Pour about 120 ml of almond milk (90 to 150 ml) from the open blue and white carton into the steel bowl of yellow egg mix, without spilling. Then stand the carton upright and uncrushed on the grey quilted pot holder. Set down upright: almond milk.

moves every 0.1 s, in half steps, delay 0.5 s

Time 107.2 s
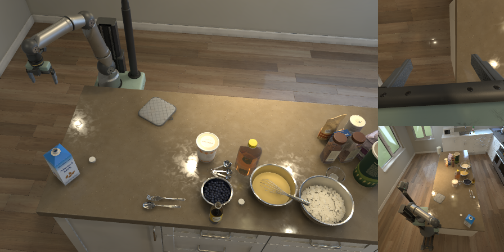C552 R313819569500600500600500493110e362773644

hold
R500502497
R503506490498506494500
R509514478495514486500
R514524465493522478500
R518532451493532470500
R522536436492542463500
R526538425494548455500e464518452
R528540414499554448500e462524443
R531540404504560442500e459528438
R527538400509564438500e459534436
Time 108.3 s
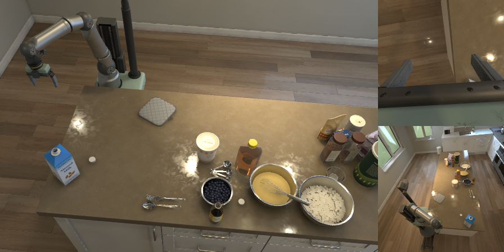C552 R316823563513599495597487480110e356775640

R524536395514566435500e461540432
R517534392520566433500e466544431
R510534393524564435500e472546429
R505536396526560435500e478550431
R500536403528554437500e484552435
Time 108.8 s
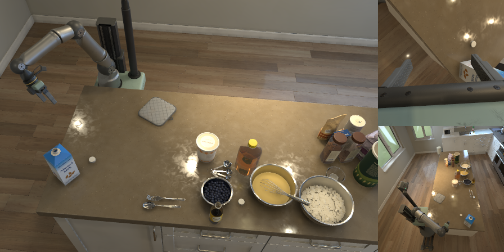C552 R324835537554581476552446433110e345782624

R494534412526548441500e488550441
R492534423525542446500e493544448
R491532434522536453500e496540455
R490528447518528461500e500536463
R493522460514522469500e500528473
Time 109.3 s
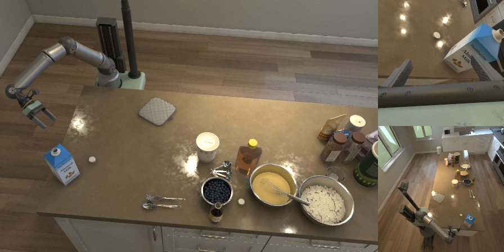C552 R327844511573551455479455413110e338795605

R495514474509514478500e501518482
R496508485504508489500
hold
hold
R502500499
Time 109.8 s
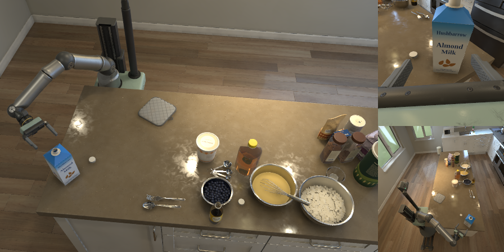C552 R324853492573529438436495423110e337806593

R511504492
R524508479
R536512465499500498500
R548514457
R552516453500502500500
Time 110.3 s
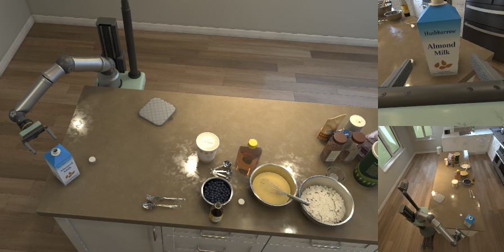C552 R324854489572526436434500425110e337807592

R554516452
R548516457
R542516463
R539514466
R538514467
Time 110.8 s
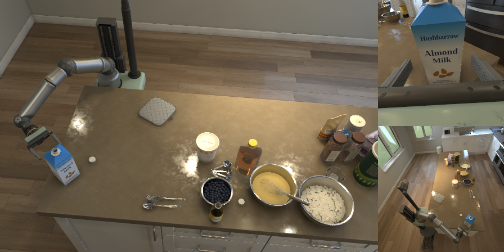C552 R335857480572526436433500425110e341810587

R530510473
R523508480
R512504489
hold
hold
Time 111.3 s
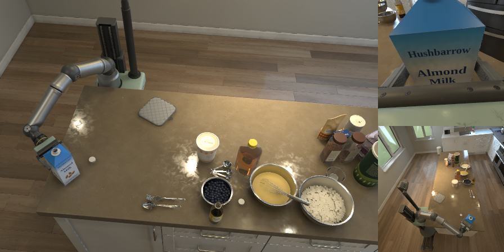C552 R346861469572526435433500426110e345815582

hold
R500500500500500500494
hold
hold
R500500500500500500494
hold
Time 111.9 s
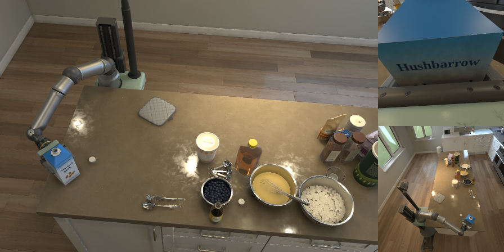C552 R349862467572526435433500426110e346817580

R500500500500500500494
hold
R500500500500500500494
hold
R500500500500500500494
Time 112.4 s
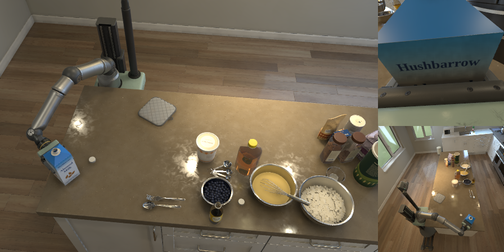C552 R350862467572526435433500426098e346817580

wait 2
R500484500
R500470500
R501456502e509488506
R500458503e509488506
R501474502
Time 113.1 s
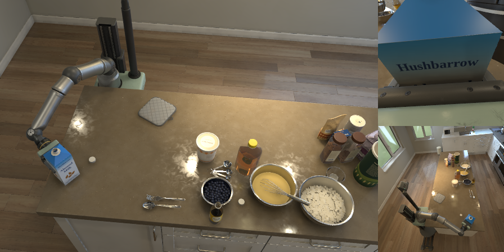C552 R349862467572526435433500426092e346817580

R500488500
hold
hold
hold
R500496503
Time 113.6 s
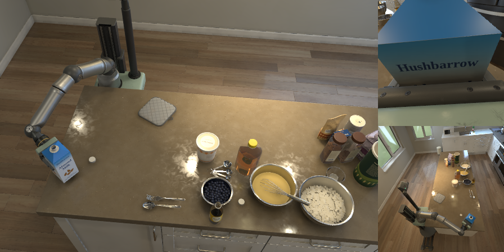C552 R349855467572526435433500426092e348814582

R498488501
R499474498497502500500
R500458493497508500500
R500442487500514500500
R498428481500520500500
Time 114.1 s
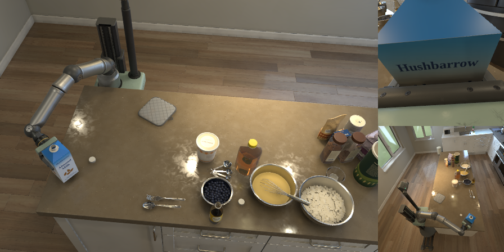C552 R349855467572526435433500426092e348814582

R495418476499528498500
R494416475499532498500
R492420476500534500500
R487428480500534500500
R486434485499532498500
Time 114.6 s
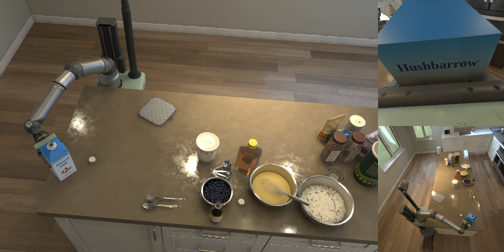C552 R349841463563526427424500435092e350809585

R489444488499530498500
R488454491500526500500
R491466494500520500500
R493476498499514498500e519492506
R496486501499508498500
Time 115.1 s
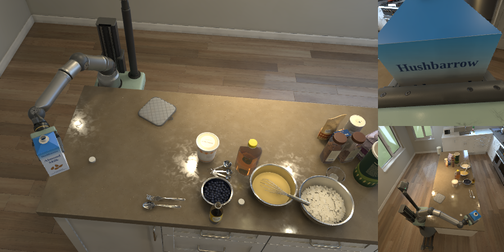C552 R346823457540526412409500459092e359799592

hold
R498494501
R500496500498500501500
hold
hold
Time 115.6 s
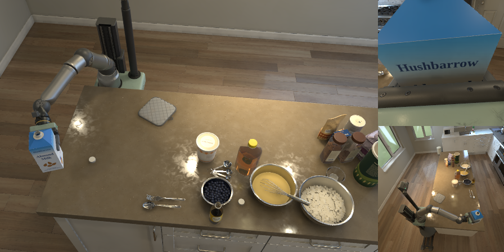C552 R344816455524526406403500475092e364796594

B500501500
B500504500
B500508500
B500512500
B500516500
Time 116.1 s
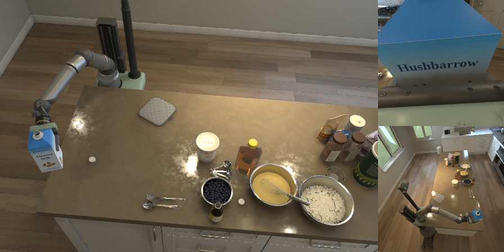C552 R344816455524525406403500475092e364796594

B500520500
B500524500
B501528500
B501532500
B500535500
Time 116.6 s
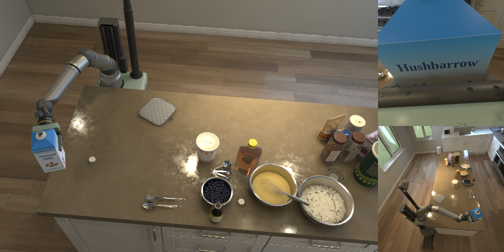C552 R350816455524525406403500475092e369796594

B500538500
B500542500
B500546500
B501549500
R501496502 B501551500
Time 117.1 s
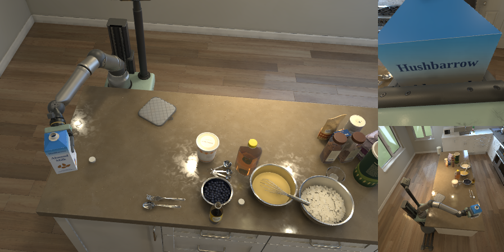C552 R367816453524525406403500475092e385796592

B500554499
B500557499
B500560500
R501496502500500500504 B501562500
B501565500
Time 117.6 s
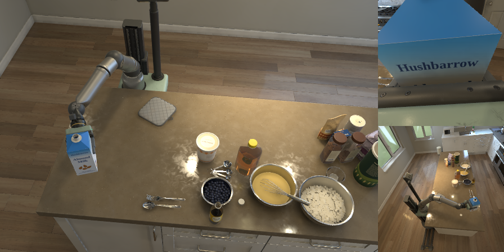C552 R391816451524525406403500475092e411796590

B500566500
B500568500
B500570500
B501571500
B501572500
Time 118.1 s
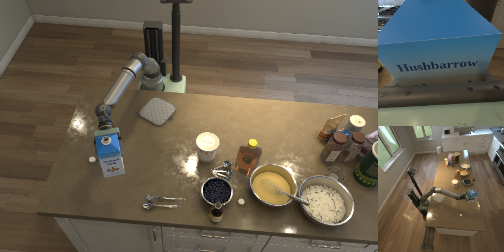C552 R428816448524526406403500475092e445796588

B500572500
B500574499
B501574499
B501574500
B500574500
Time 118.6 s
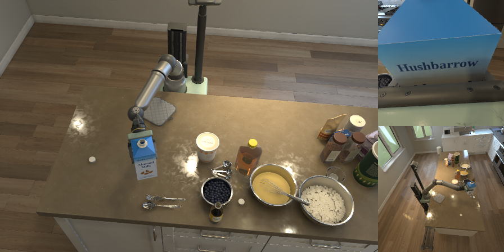C552 R463816445524526406403500475092e483796584

B500574500
B500574500
B500574500
B501573500
B501571500
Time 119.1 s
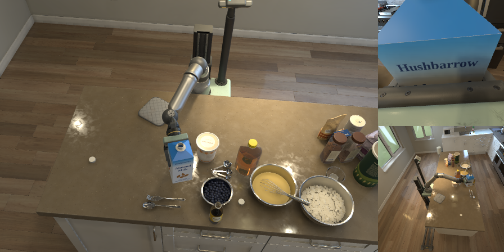C552 R504816442524526406403500476092e524796581

B500569500
B500568500
B500567499
B500565499
B501562500
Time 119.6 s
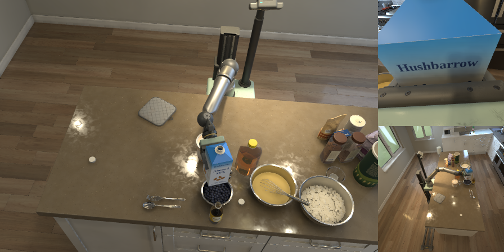C552 R548816439524526406403500476092e565796578

B501560500
B500558500
B500555500
B500552500
B500549500
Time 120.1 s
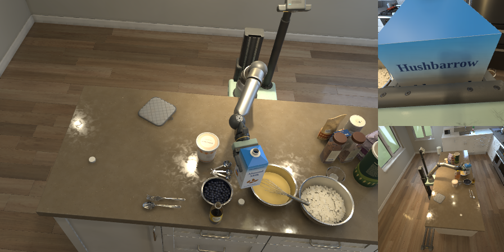C552 R584816436523526406403500476092e601796575

B500545500
B500542500
B500539500
B500536500
B500532500
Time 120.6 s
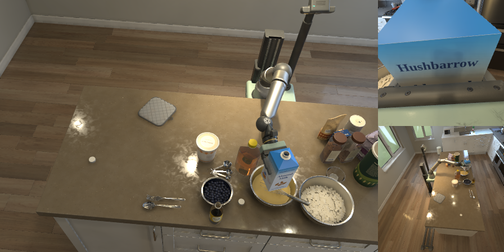C552 R611816434523526406403500476092e631796572

B500528500
B500525500
B500521500
B500517500
B500512500
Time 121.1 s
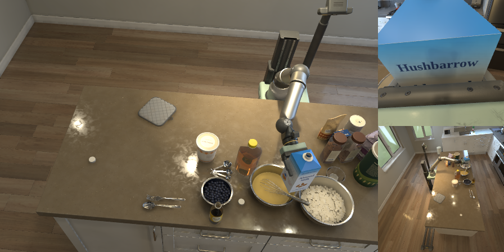C552 R633816432523526406403500476092e652796571

B500508499
B500504500
hold
hold
hold
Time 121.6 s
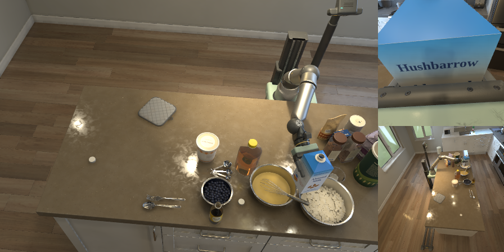C552 R643816431523526406403500476092e663796570

R498492501500504497500
R496486501501508492500
R493480500502512486500
R488478501501514482500
R487478502502516476500
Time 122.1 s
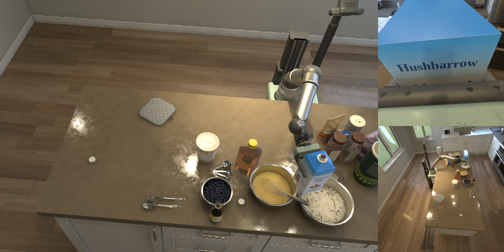C552 R643816431523526406403500476092e664796570

R484480502503518470500
R482484503502518469500
R481488504502518469500
R480494507502516469500
R482498506499514468500
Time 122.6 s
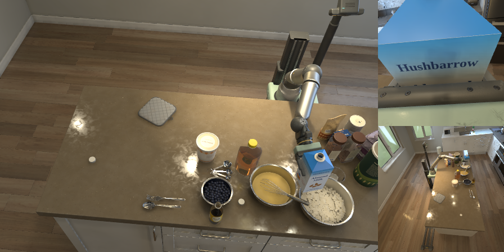C552 R641812431516525405402515487092e665795571

R480504507498514467500
R482508509498512464500
R484512509498508464500
R484518509496506465500
R487526510495506464500
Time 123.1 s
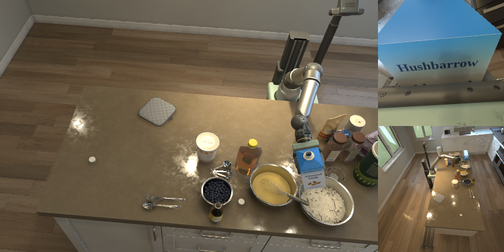C552 R635811432507522403412546504092e665794572

R489532508495504464500
R493540508495502464500
R496546508495500464500e493508490
R496548508495500464500
R496552505496500465500
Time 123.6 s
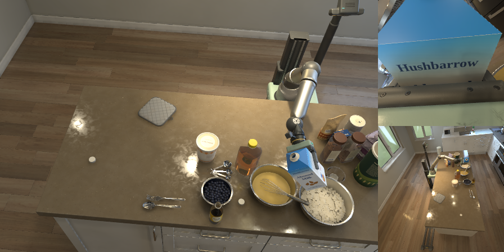C552 R631816434507518402430571508092e662793574

R498552504496500468500
R500546503495500474500
R501532502497500482500
R501522502499500488500
R501508502498500491500
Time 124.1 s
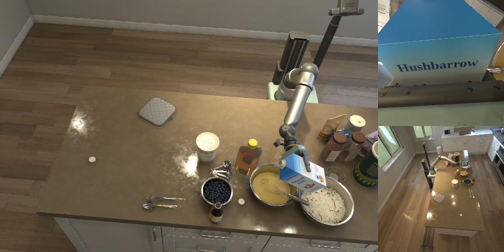C552 R630830435511511401458590506092e659795572

hold
hold
hold
hold
hold
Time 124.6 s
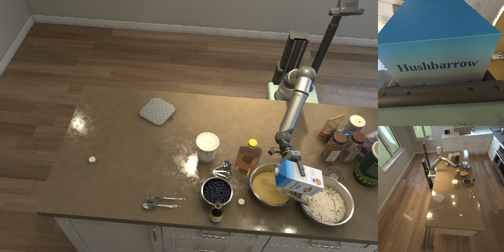C552 R630839436512507401473596504092e657798569

R501494502
hold
R501494502
hold
hold
